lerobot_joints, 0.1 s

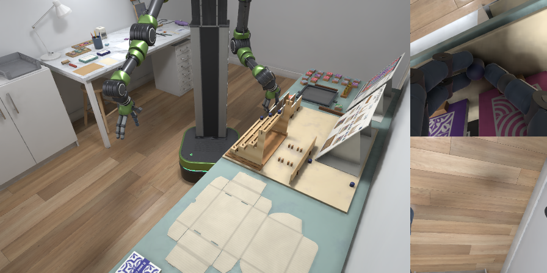R joints 10 53 22 2 -104 3, 691 -326 137, 19 -3 -98, 96 -22 19, 126, tips 0 -75 146, 12 74 147, -12 74 147. L joints 23 -15 101 -40 -91 -82, 304 391 31, 0 0 -100, -50 86 0, 11, tips 0 14 146, 12 -14 147, -12 -14 147. Torso joints 698. Base. Camera 1711 167 914, -78 -10 -61, -10 99 -3
{"right_j1.pos": 10.1, "right_j2.pos": 53.3, "right_j3.pos": 21.8, "right_j4.pos": 1.9, "right_j5.pos": -104.0, "right_j6.pos": 2.7, "right_grip.pos": 100, "right_thumb_x.pos": 0.0, "right_thumb_y.pos": -74.9, "right_thumb_z.pos": 145.6, "right_index_x.pos": 11.5, "right_index_y.pos": 73.6, "right_index_z.pos": 146.7, "right_middle_x.pos": -11.5, "right_middle_y.pos": 73.6, "right_middle_z.pos": 146.7, "left_j1.pos": 22.9, "left_j2.pos": -14.9, "left_j3.pos": 100.7, "left_j4.pos": -39.8, "left_j5.pos": -91.2, "left_j6.pos": -81.6, "left_grip.pos": 9, "left_thumb_x.pos": 0.0, "left_thumb_y.pos": 13.8, "left_thumb_z.pos": 146.1, "left_index_x.pos": 11.5, "left_index_y.pos": -14.1, "left_index_z.pos": 146.9, "left_middle_x.pos": -11.5, "left_middle_y.pos": -14.4, "left_middle_z.pos": 146.9, "t1.pos": 697.9, "forward.pos": 0.0, "left.pos": 0.0, "turn_left.pos": 0.0}

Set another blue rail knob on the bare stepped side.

{"right_j1.pos": 10.1, "right_j2.pos": 53.3, "right_j3.pos": 21.7, "right_j4.pos": 1.9, "right_j5.pos": -104.0, "right_j6.pos": 2.7, "right_grip.pos": 100, "right_thumb_x.pos": 0.0, "right_thumb_y.pos": -74.8, "right_thumb_z.pos": 145.6, "right_index_x.pos": 11.5, "right_index_y.pos": 73.6, "right_index_z.pos": 146.8, "right_middle_x.pos": -11.5, "right_middle_y.pos": 73.6, "right_middle_z.pos": 146.8, "left_j1.pos": 22.9, "left_j2.pos": -14.9, "left_j3.pos": 100.7, "left_j4.pos": -39.8, "left_j5.pos": -91.2, "left_j6.pos": -81.6, "left_grip.pos": 0, "left_thumb_x.pos": 0.0, "left_thumb_y.pos": 11.2, "left_thumb_z.pos": 145.9, "left_index_x.pos": 11.5, "left_index_y.pos": -10.2, "left_index_z.pos": 146.9, "left_middle_x.pos": -11.5, "left_middle_y.pos": -12.0, "left_middle_z.pos": 146.8, "t1.pos": 697.9, "forward.pos": 0.0, "left.pos": 0.0, "turn_left.pos": 0.0}
